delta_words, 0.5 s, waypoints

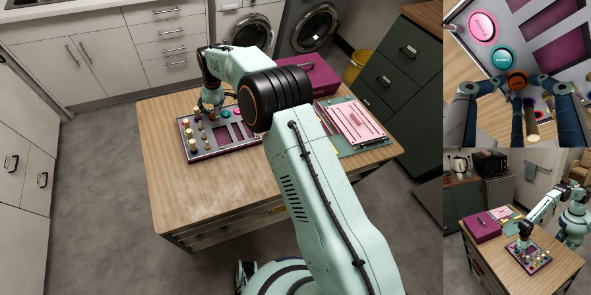R -33 648 560, 0 100 1, -67 0 -74, 45, tips 0 -31 147, 27 15 147, -27 16 146. Base. Head 7 59. Camera 701, 0 85 52, 100 0 0

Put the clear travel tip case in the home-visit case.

R right 1 up 11 near 1 tipaway 0 open 16t500488500i510506500m490506500 B500500500
